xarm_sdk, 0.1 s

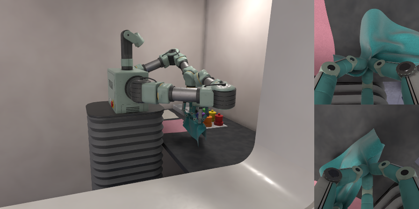R 376 -200 1020, 0 0 -100, -100 3 0, 3, tips 0 -5 143, 10 7 143, -9 7 143. L 380 -81 1018, 0 0 -100, 47 -88 0, 3, tips 0 10 143, 8 -3 143, -8 -3 143. Base. Camera -227 -1183 1396, 33 91 -24, 94 -34 1
right.set_servo_cartesian([376.2, -200.3, 1019.9, -179.9, 0.0, -91.6])
right.set_gripper_position(16)
right.move_thumb(0.0, -4.7, 143.5)
right.move_index(9.5, 7.1, 143.1)
right.move_middle(-9.1, 6.7, 143.0)
left.set_servo_cartesian([379.6, -81.2, 1018.3, 179.8, -0.2, 27.9])
left.set_gripper_position(15)
left.move_thumb(0.0, 10.3, 143.3)
left.move_index(8.4, -2.9, 142.6)
left.move_middle(-8.1, -3.2, 142.8)
base.move(0.0, 0.0, 0.0)

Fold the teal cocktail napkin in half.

right.set_servo_cartesian([376.7, -199.8, 998.2, -179.9, 0.1, -91.5])
right.set_gripper_position(22)
right.move_thumb(0.0, 9.6, 134.4)
right.move_index(-9.0, -4.6, 129.6)
right.move_middle(8.6, -5.3, 129.6)
left.set_servo_cartesian([379.7, -81.2, 996.7, 179.8, -0.2, 27.9])
left.set_gripper_position(16)
left.move_thumb(0.0, -3.8, 135.1)
left.move_index(-10.2, 5.9, 130.3)
left.move_middle(10.6, 6.5, 129.4)
